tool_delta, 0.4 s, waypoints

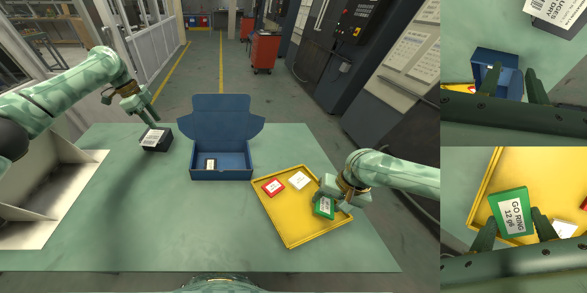R 356 491 205, 0 100 0, -89 0 46, 56. L -249 337 455, 32 95 0, 1 0 100, 40. Base. Head 0 46. Camera 549, 0 72 69, 100 0 0

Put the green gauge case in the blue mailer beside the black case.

R529560447500500490494 L500500500 B500501499 E501500
